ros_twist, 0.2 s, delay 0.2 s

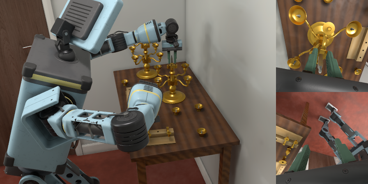R 333 -146 253, -25 20 -95, -72 -70 4, 60. L 628 444 257, -1 1 -100, -98 18 1, 21. Base. Camera 249 -1234 1055, 9 86 -50, 99 -14 -8

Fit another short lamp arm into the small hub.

right_twist: {linear: {x: 0.000, y: 0.000, z: 0.000}, angular: {x: 0.00, y: 0.00, z: 0.00}}
right_gripper: {position: 0.060}
left_twist: {linear: {x: -0.108, y: -0.175, z: 0.054}, angular: {x: -0.06, y: -0.01, z: 0.07}}
left_gripper: {position: 0.021}
cmd_vel: {linear: {x: 0.000, y: 0.000}, angular: {z: 0.00}}
